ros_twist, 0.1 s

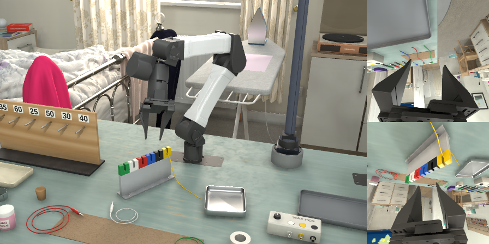R 225 -381 149, 56 11 -82, -38 92 -14, 38. L 305 305 107, 64 -6 -77, 36 90 23, 75. Camera 1220 -42 641, -89 -22 -39, -25 97 0

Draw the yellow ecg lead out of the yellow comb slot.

right_twist: {linear: {x: -0.158, y: -0.117, z: -0.107}, angular: {x: -0.03, y: 0.52, z: 0.52}}
right_gripper: {position: 0.038}
left_twist: {linear: {x: 0.000, y: 0.000, z: 0.000}, angular: {x: 0.00, y: 0.00, z: 0.00}}
left_gripper: {position: 0.075}
